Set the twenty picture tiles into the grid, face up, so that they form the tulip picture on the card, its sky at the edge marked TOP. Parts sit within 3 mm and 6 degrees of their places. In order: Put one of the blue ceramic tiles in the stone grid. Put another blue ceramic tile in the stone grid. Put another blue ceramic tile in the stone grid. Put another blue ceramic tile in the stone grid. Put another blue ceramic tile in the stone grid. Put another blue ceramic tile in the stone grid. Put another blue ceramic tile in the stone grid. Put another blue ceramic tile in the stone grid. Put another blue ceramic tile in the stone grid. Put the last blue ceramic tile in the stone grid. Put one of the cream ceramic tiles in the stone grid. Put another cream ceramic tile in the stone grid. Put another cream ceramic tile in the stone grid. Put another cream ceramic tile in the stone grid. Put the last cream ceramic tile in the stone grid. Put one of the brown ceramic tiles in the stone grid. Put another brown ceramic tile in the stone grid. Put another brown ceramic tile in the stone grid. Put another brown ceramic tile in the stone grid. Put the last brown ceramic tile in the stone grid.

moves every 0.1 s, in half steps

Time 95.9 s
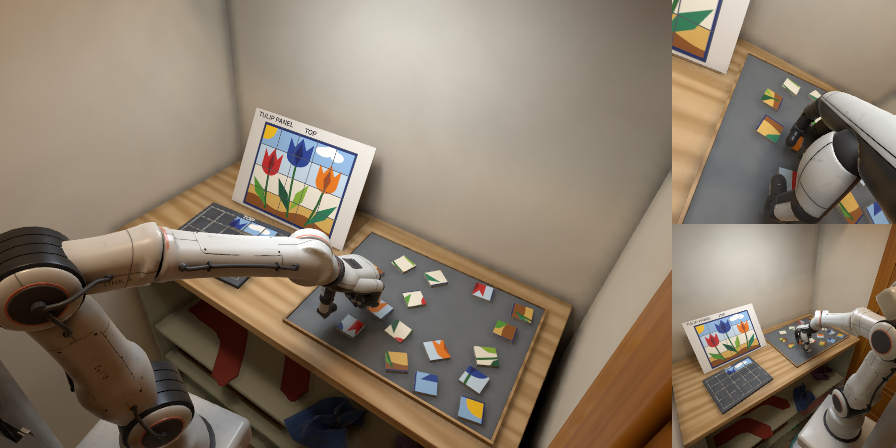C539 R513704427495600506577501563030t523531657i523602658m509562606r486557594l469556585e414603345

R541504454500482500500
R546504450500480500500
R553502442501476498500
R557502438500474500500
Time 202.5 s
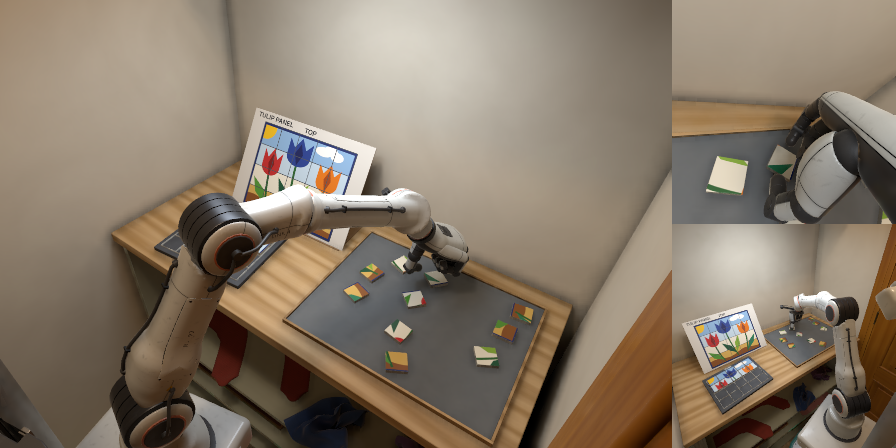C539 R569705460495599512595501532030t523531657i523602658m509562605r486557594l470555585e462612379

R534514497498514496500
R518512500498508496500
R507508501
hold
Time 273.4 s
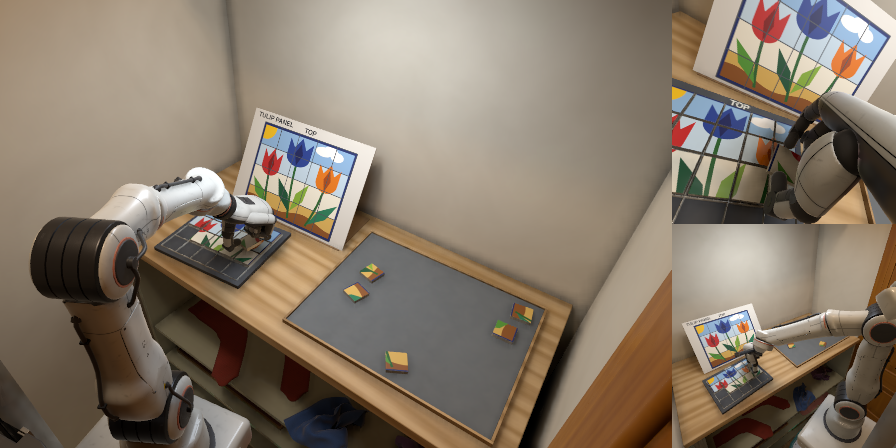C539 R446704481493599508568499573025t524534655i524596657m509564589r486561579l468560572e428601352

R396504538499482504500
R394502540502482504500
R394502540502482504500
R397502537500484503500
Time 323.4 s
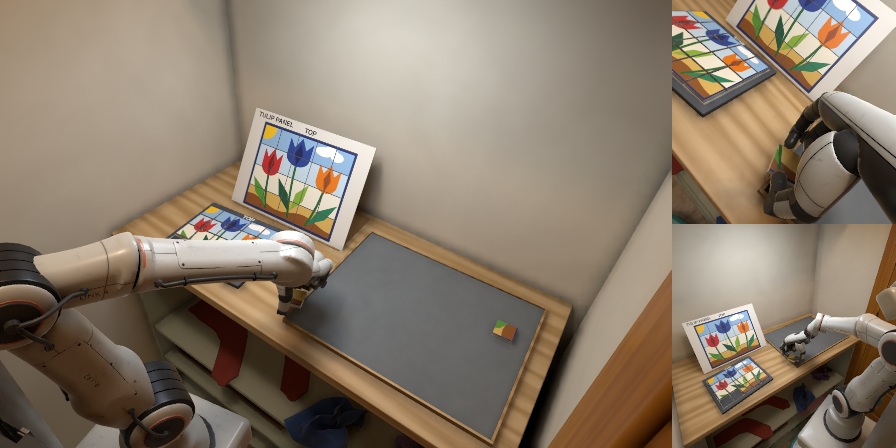C539 R479705433488599501526502597025t524534655i524596657m509564589r486561580l469559572e408605340

R410500558504508501500
R409500557504508501500
R412500557504508501500
R414500556504508501500
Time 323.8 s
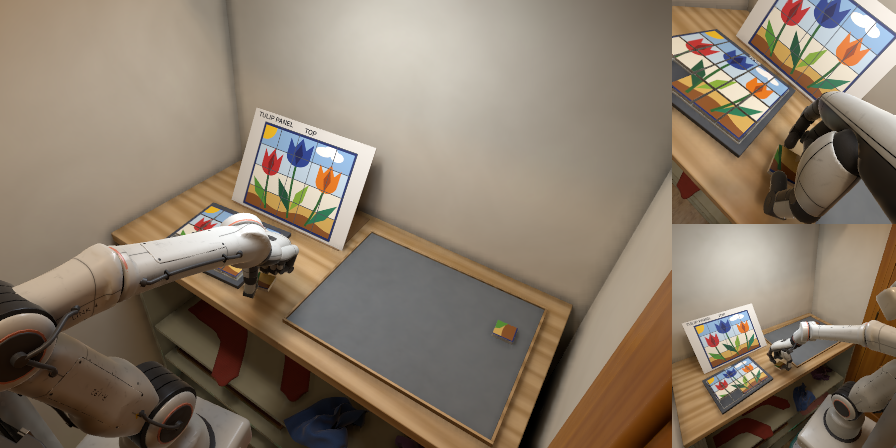C539 R460705445489599503532501595025t524534655i524596657m509564589r486561580l469559572e410607327

R418500555502508501500
R420500553502506501500
R421500551503506503500
R421500551503508503500
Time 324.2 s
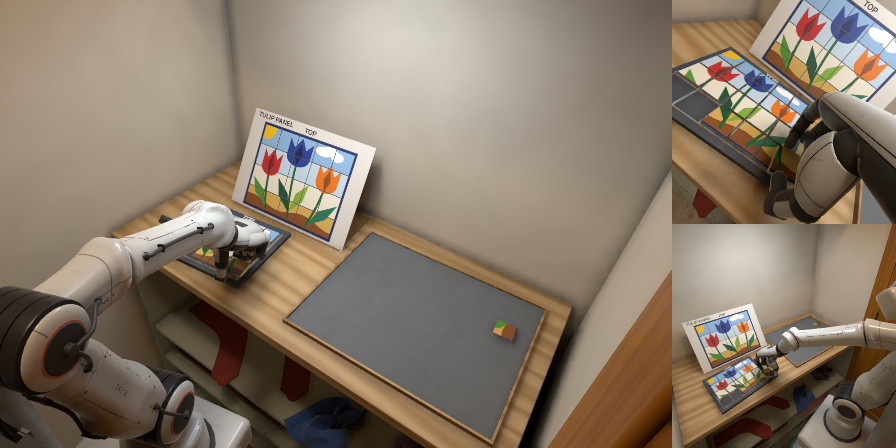C539 R445704455489599504537501593025t524534655i524596657m509564589r486561580l469559572e421606326

R418500552502508501500
R417500553502506501500
R414502556503506503500
R413502558503508503500
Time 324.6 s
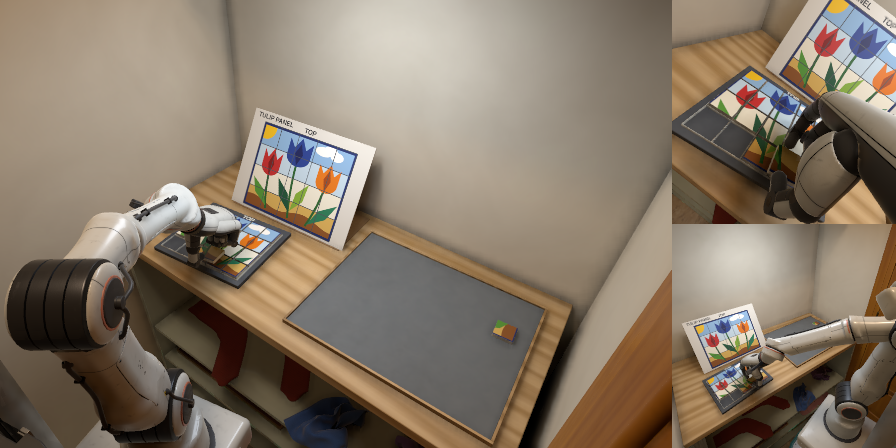C539 R424704469490599505543500590025t524534655i524596657m509564589r486561580l469559572e429603336

R417502553500508503500
R425506547500506503500
R444512537502504501500
R460514527502504501500
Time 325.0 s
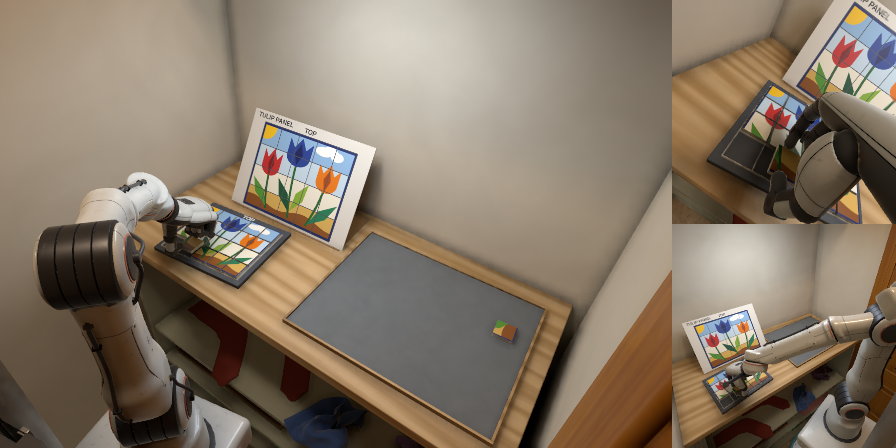C539 R409706478490599505547500588025t524534655i524596657m509564589r486561580l469559572e429601350

R476514516
R489512507
hold
R500504500
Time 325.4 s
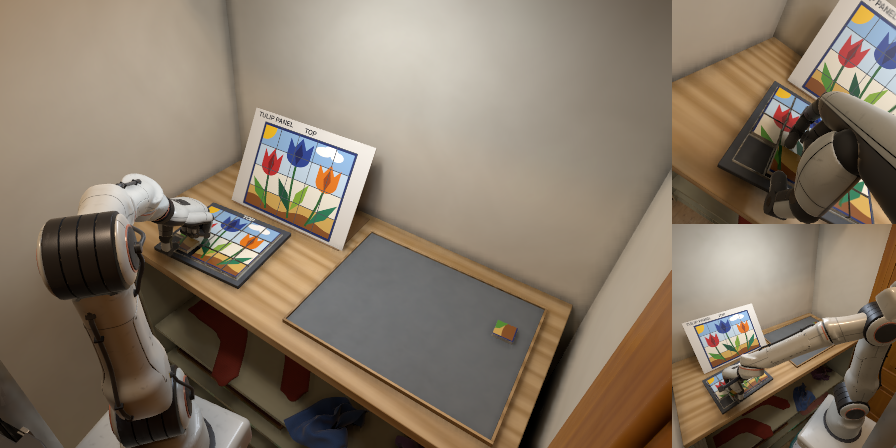C539 R406708480490599506548500588025t524534655i524596657m509564589r486561580l469559572e428601354

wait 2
R501500498
hold
R504504498502500501500
R507510498502498504500
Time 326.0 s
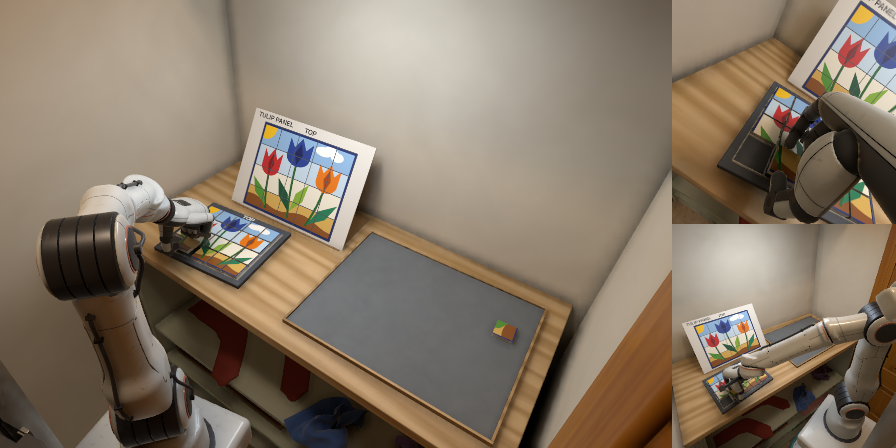C539 R407708480489599506548500588025t524534655i524596657m509564589r486561580l469559572e428601354

R507512498
R503512500
R500510500502500501500
R500508500
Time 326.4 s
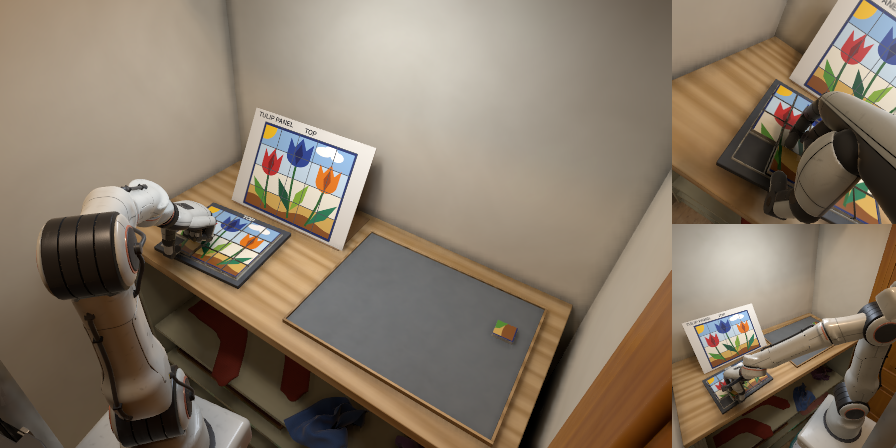C539 R407710480487599507547500588025t524534655i524596657m509564589r486561580l469559572e428601354

R501506498
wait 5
R501500498
hold
hold
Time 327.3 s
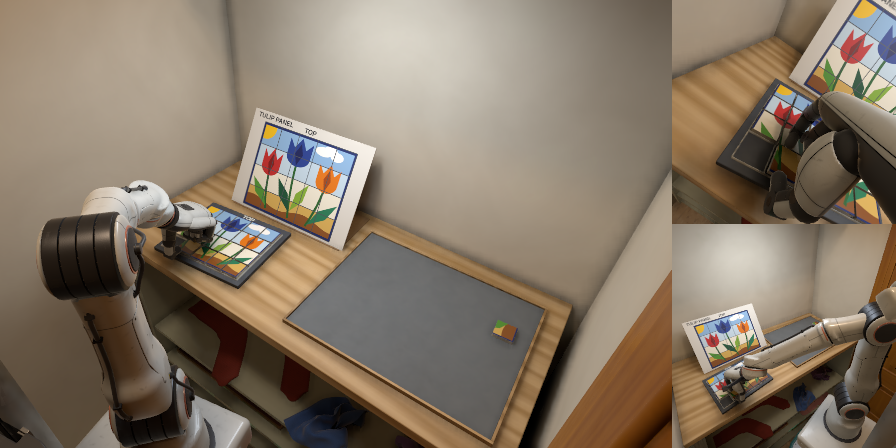C539 R407711480487599507547500588025t524534655i524596657m509564589r486561580l469559572e428601354

Rt500506498
Rt500503499i501497499
Rt500499500i500501500
hold
Rt500498500i500502500
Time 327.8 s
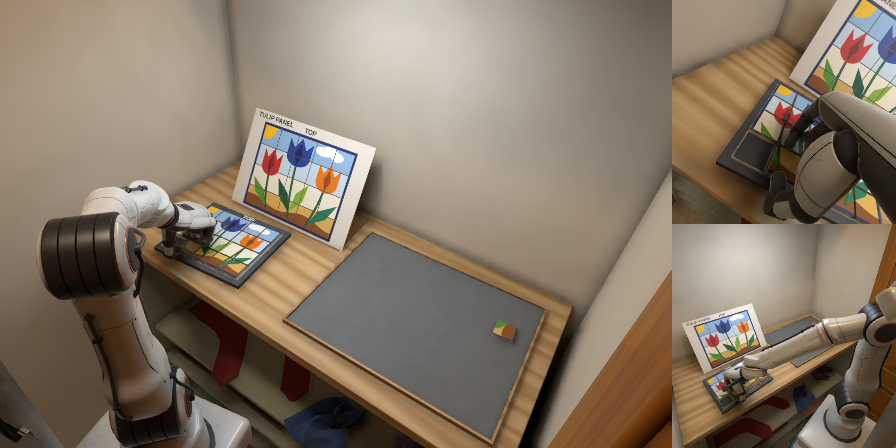C539 R407711479487599507547500588026t524533655i524597657m509564589r486561580l469559572e428601354

Ri499504500m500499505r500498503l501498503
Rm500498510r500496505l500499505
Rt500500499i500502499m500497511r500496506l501496505
Ri500500499m500500509r500499508l501498507
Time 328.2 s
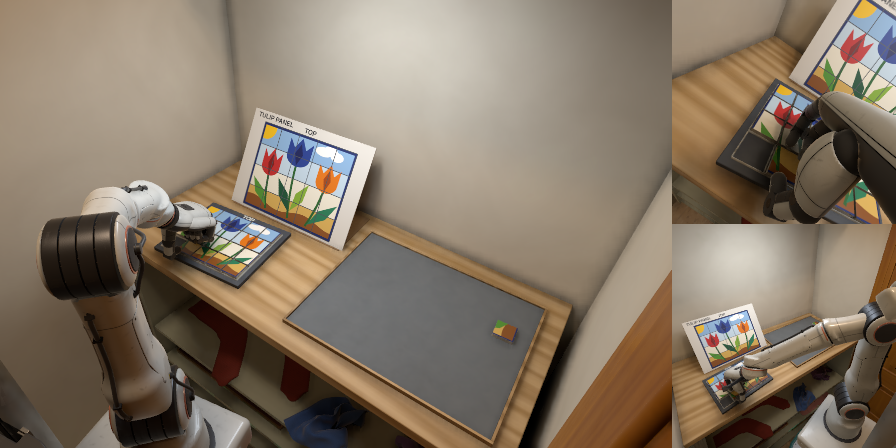C539 R407710480487599507547500588027t524532655i523600656m509561599r486557586l469556578e428601354

Rt499501500m500500506r500500506l500500505
Rm500501504r500501505l501500505
Rm500500503r500500503
Rr500500503l501500502
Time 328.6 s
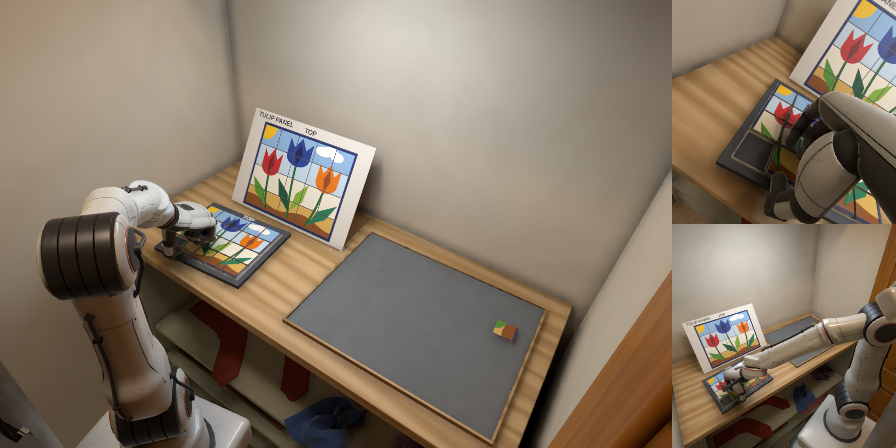C539 R407711479487599507547500588027t523533655i523600656m509562605r486557593l470556584e428601354

Rt500499500l500500501
R503496500t500498502i500502502
R503486500
R511478496
R522474492
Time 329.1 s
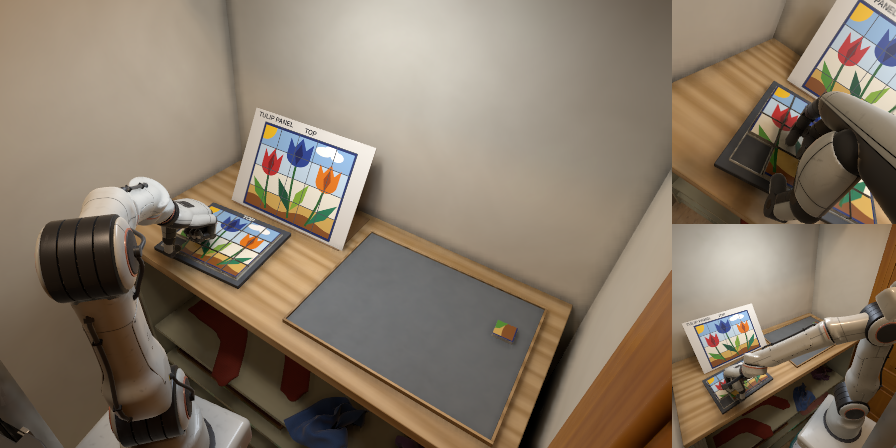C539 R408708480487599507547500588030t523531657i523602658m509562605r486557594l470556584e429601352

R543478486498500499500
R561490480
R581498474
R598500469500502497500
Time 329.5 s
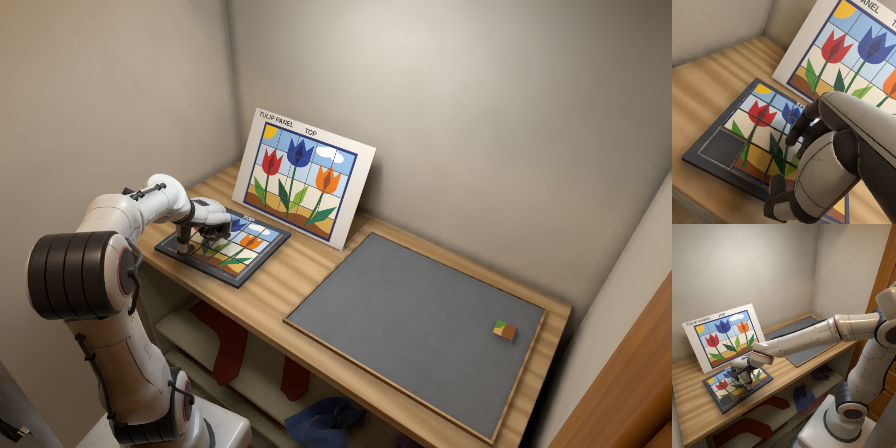C539 R418705476488599506547500588030t523531657i523602658m509562605r486557594l470556584e429602345

R603502466
R603502466498502496500
R602500468
R606502466498500496500
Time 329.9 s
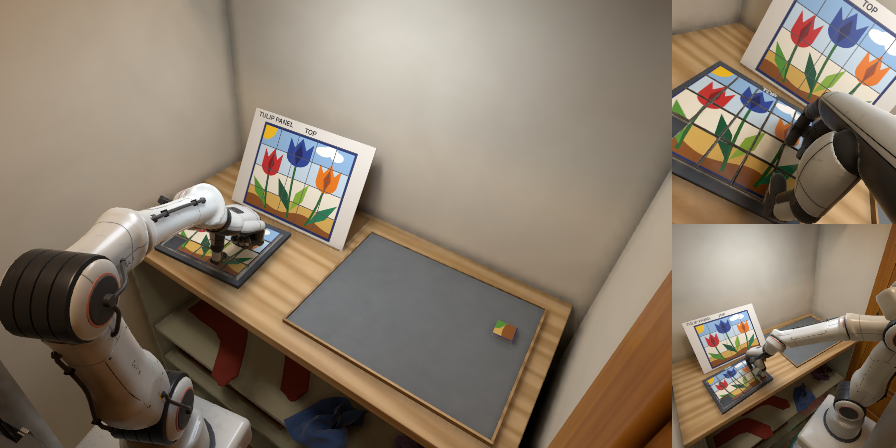C539 R443704468488599506548500588030t523531657i523602658m509562605r486557594l470556584e426603338

R606502466498500496500
R605502467497502495500
R603502466
R605502467499502494500
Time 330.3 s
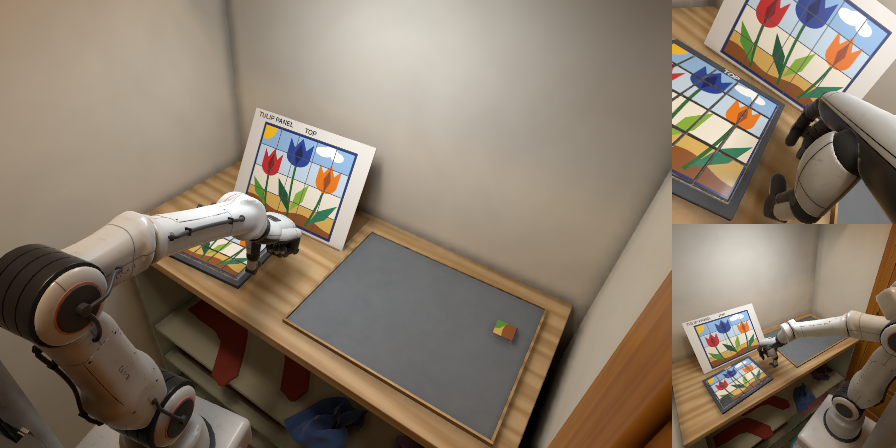C539 R466704461490599505548501588030t523531657i523602658m509562605r486557594l470556584e421603339

R605502467499502494500
R603502466497502495500
R605504465
R603504466497500495500
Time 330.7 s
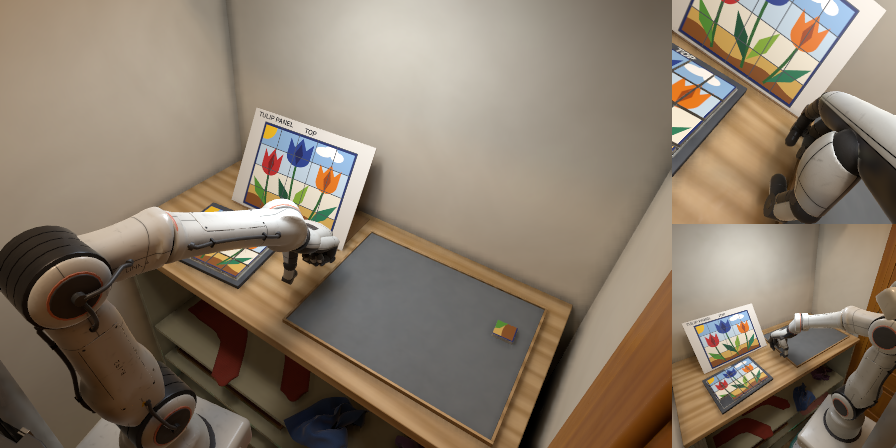C539 R486704455491600505549500587030t523531657i523602658m509562605r486557594l470556584e421602346

R605504467
R605502467498502496500
R603502466498502496500
R601502466
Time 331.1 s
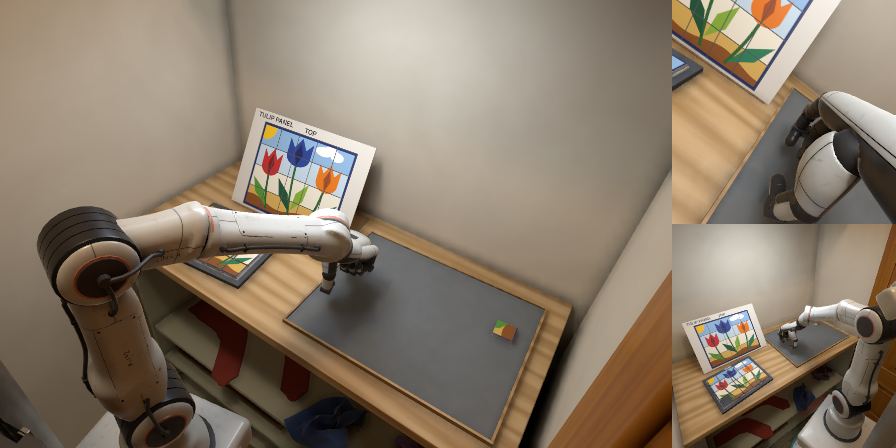C539 R512704447493600504549500587030t523531657i523602658m509562605r486557594l470556584e429601355

R602502468498502496500
R602502468497502495500
R599502468
R602502468
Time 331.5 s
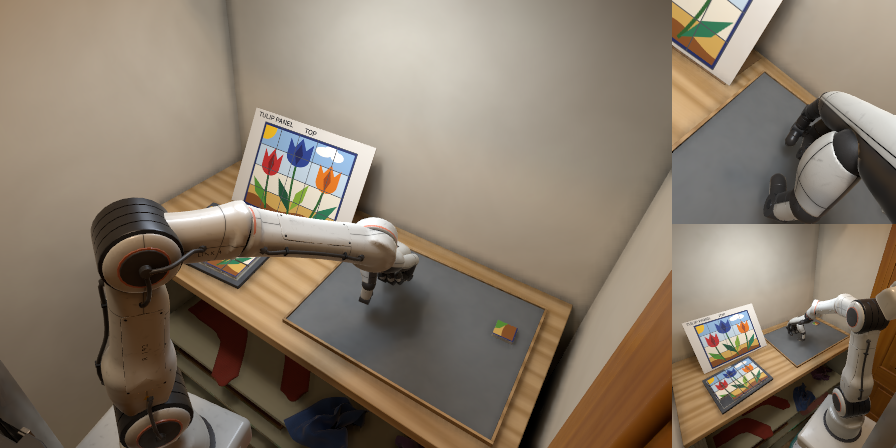C539 R535704440495600503549500587030t523531657i523602658m509562605r486557594l470556584e442603361

R602502468498502496500
R603502466
R603502466498502496500
R601502466
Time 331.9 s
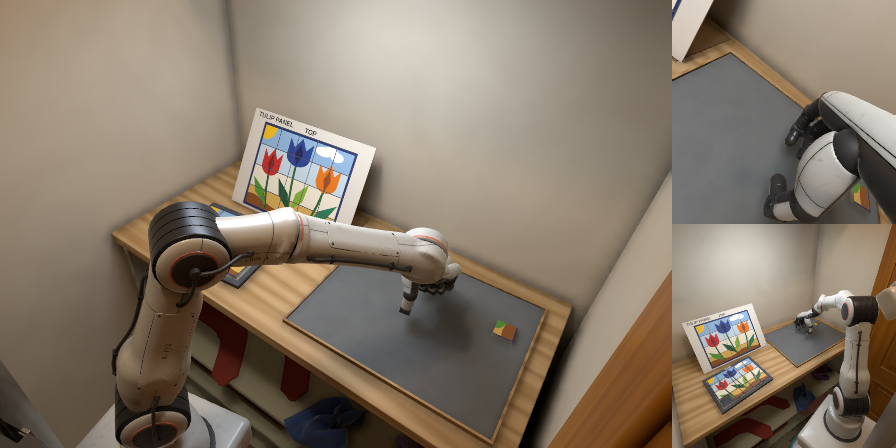C539 R555704434495600502550501587030t523531657i523602658m509562605r486557594l470556584e457607365

R602502468498502496500
R599502468
R599500468499500494500
R599500468
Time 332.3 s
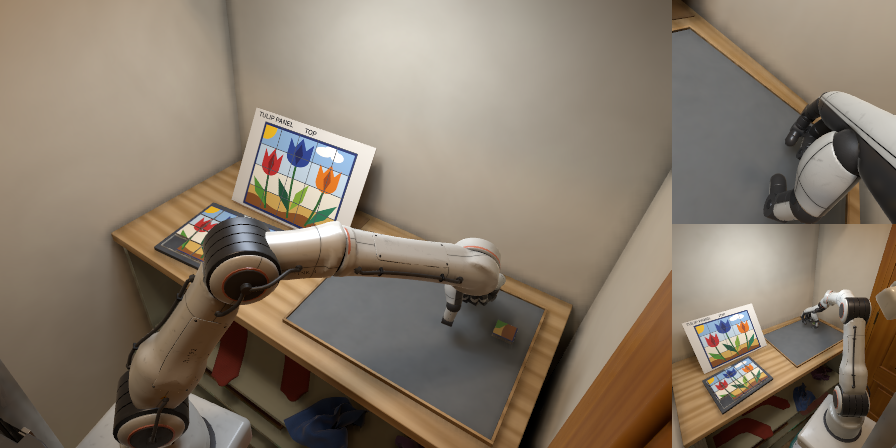C539 R581704426497600501550501587030t523531657i523602658m509562605r486557594l470556584e474615367

R598502469498502496500
R588504472
R574508476
R555512483501502496500
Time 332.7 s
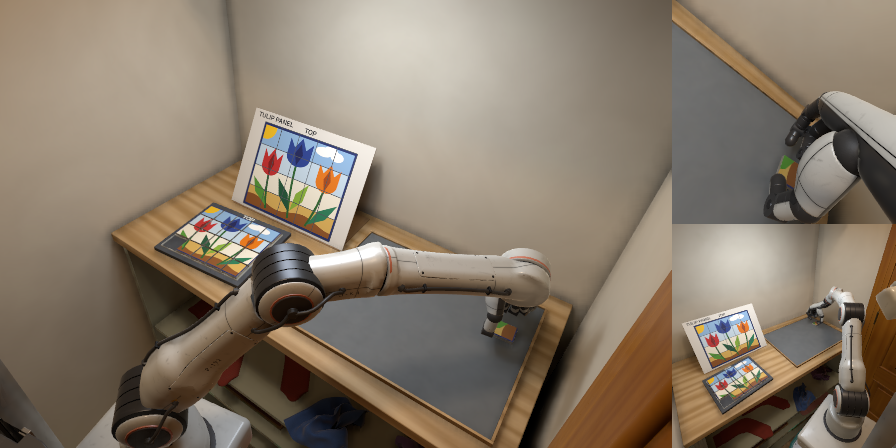C539 R601705419498600500550501587030t523531657i523602658m509562605r486557594l470556584e489627367

R535514490
R519512495
R508508499500500497500
hold
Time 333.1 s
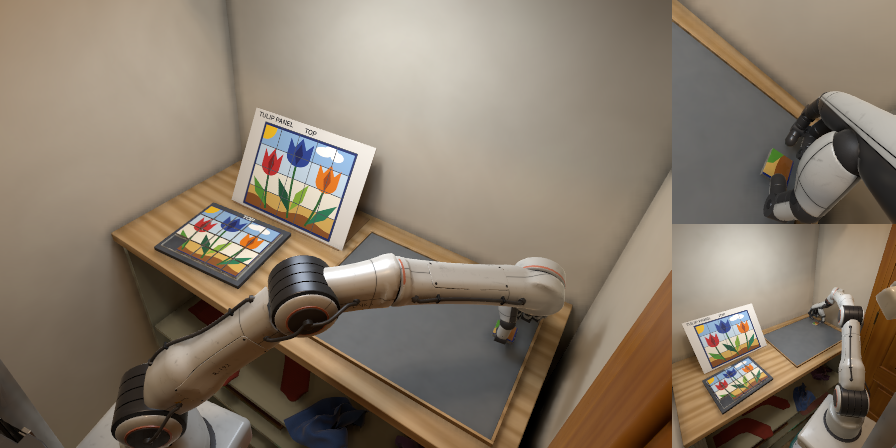C539 R606708418499600500551500586030t523531657i523602658m509562605r486557594l470556584e494631367

hold
hold
R498502499
hold
hold
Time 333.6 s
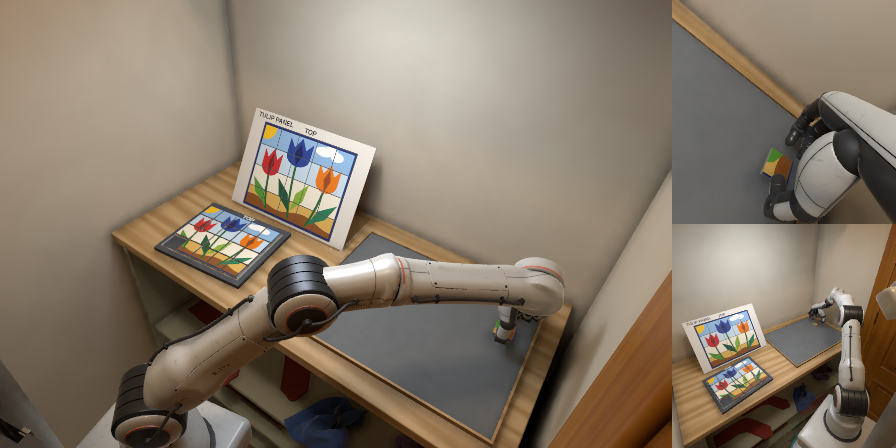C539 R606708418500600500551500586030t523531657i523602658m509562605r486557594l470556584e493631367

R497502500
hold
R497500500
hold
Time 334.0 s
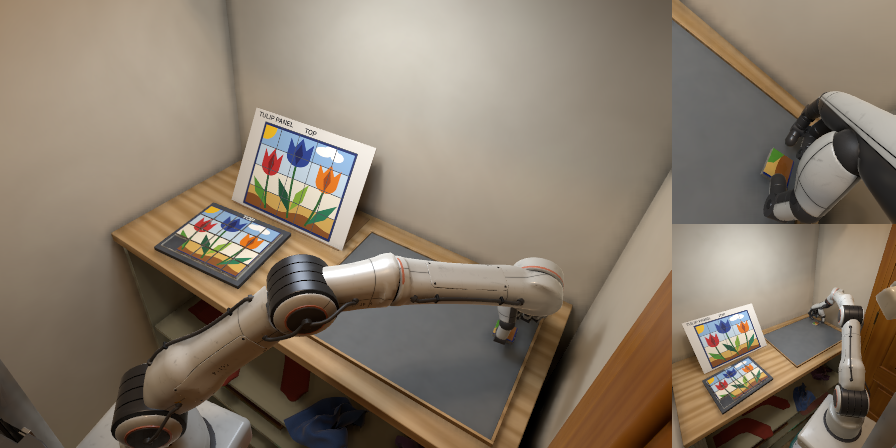C539 R606708418500600500551500586030t523531657i523602658m509562605r486557594l470556584e493631367

R498504499
R500514500500502500500
R500524500500504500500
R499526502
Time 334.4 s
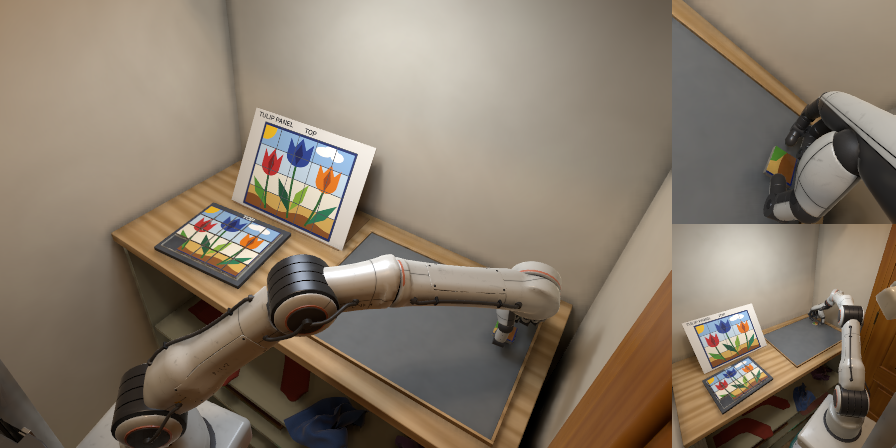C539 R606711418500600500552500585030t523531657i523602658m509562605r486557594l470556584e493631367

R500520500
R500514500
R498508499
R497504500
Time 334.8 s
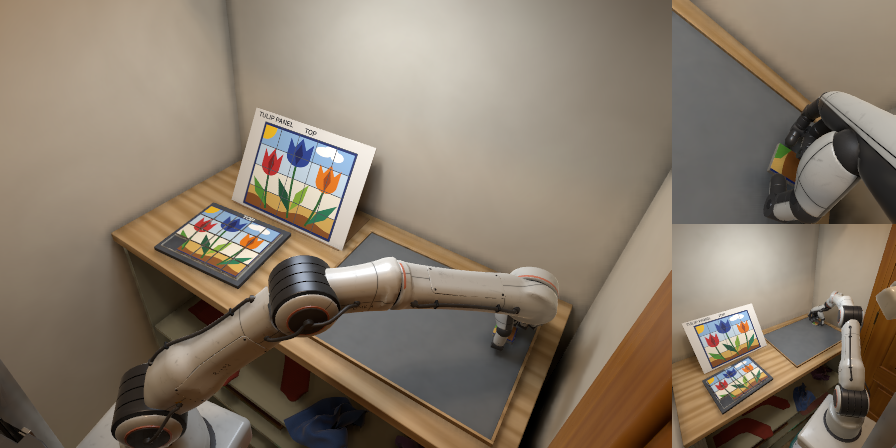C539 R606714418500600500552500585030t523531657i523602658m509562605r486557594l470556584e494632367

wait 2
Rt500501498i500499498
Rt500505498i500495498
hold
Rt501503499i501495500
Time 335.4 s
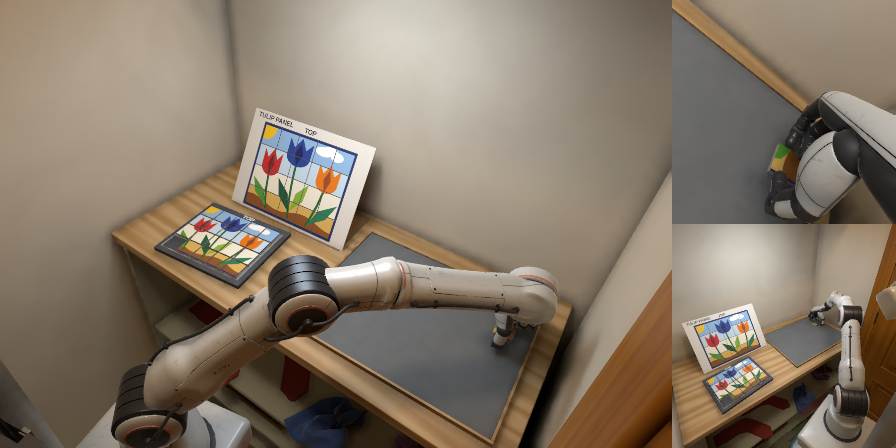C539 R606714418500600500552500585024t523535655i524598656m509562605r486557594l470556584e494631367

Rt501502500i501495500
Rt500502499i500499499
Rt500505498i500497498m500500497r500500497l501500498
Rt500507498i500495498m500499495r500500496l501501496
Ri501494498r500500496
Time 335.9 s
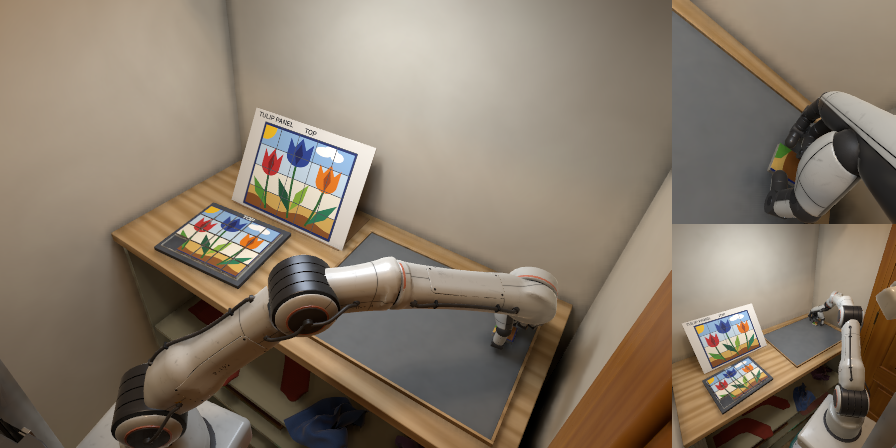C539 R606714418500600500552500585023t524535655i524598656m509562603r486557591l470556582e494631367

R500494500m500500495r500500496l501501496
R498486499m500500495r500500496l501501497
R490478502500504500500r500501496l501501497
R477470509500510500500m500500496r500501496l500501497
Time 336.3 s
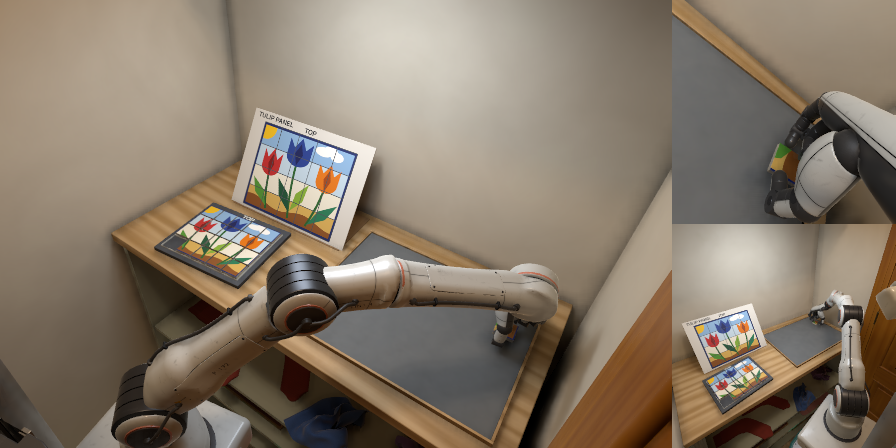C539 R606711418500600500553500585023t524535655i524598656m509561597r486558586l470557578e492630367

R458468520500514500500m500500496r500501496l500500497
R441470527500520500500m500500496r499501496l500501497
R425480534500528500500m500501496r499501496l500501497
R412490541498532499500
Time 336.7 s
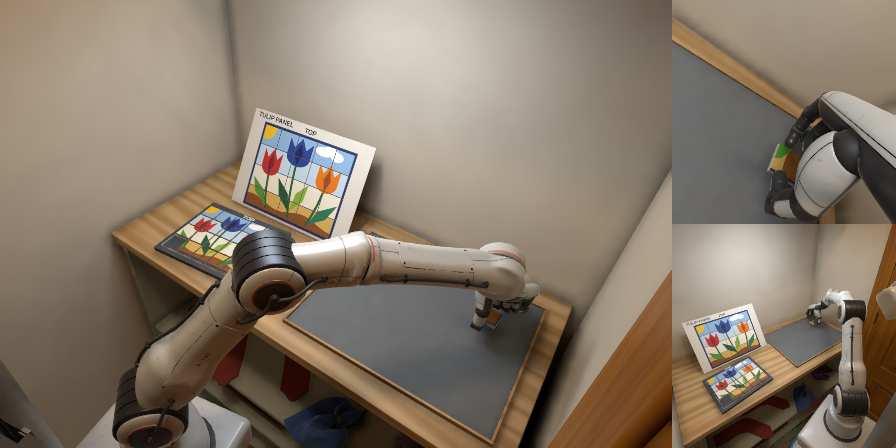C539 R594705423500600501566500575023t524535655i524598656m509562591r486559581l470559574e479618368

R405496543498534499500m500502498r500502498l500501498
R407498540500532500500
R415500536499530502500
R421502536499528502500
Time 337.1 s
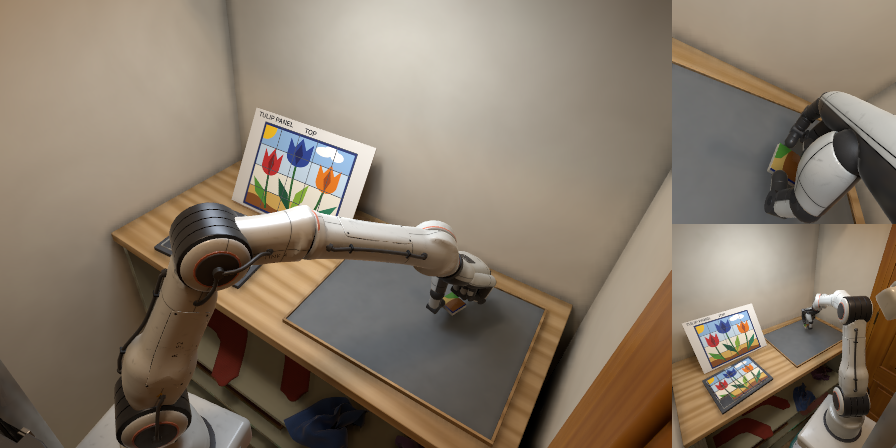C539 R574704432500600501583499556024t524535655i524598656m509563589r486560580l469560572e460608368

R424500536499528502500
R425502534499526502500
R427502535499526502500
R423502537497528503500
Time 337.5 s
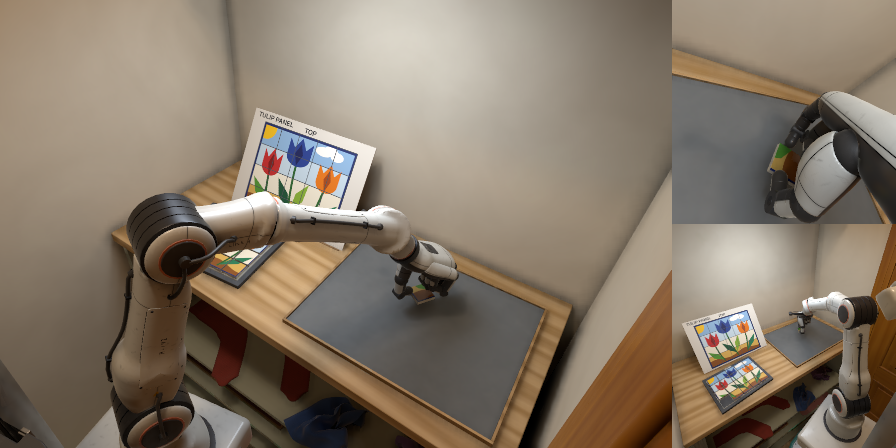C539 R557705440500600501593499537024t524535655i524598656m509563589r486560580l469560572e448604367

R417502538497530503500
R413506539499532502500
R416512539497532500500
R424518536496530502500
